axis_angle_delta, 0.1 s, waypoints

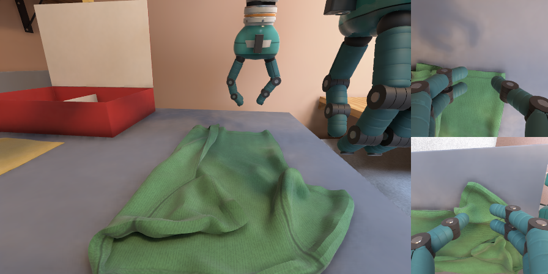R 380 -108 903, -1 0 -100, -100 0 1, 26, tips 0 -22 145, 12 21 146, -12 21 147. L 632 -33 891, 17 0 -99, 0 -100 0, 30, tips 0 24 146, 12 -23 147, -12 -23 147. Base. Head 8 22. Camera 190 13 965, 92 13 -37, 14 -99 0

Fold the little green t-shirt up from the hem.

right position: 0.1 -0.1 0.0; rotation: 0.00 0.00 1.00 1.0; gripper: 2.7; thumb: 0.0 -0.2 0.0; index: 0.0 0.2 0.0; middle: 0.0 0.2 0.0
left position: 0.0 -0.2 -0.1; thumb: 0.0 -0.1 0.1; index: 0.0 0.0 0.0; middle: 0.0 0.0 0.0
base: 0.0 0.0 0.0
head: 0.4 -0.1
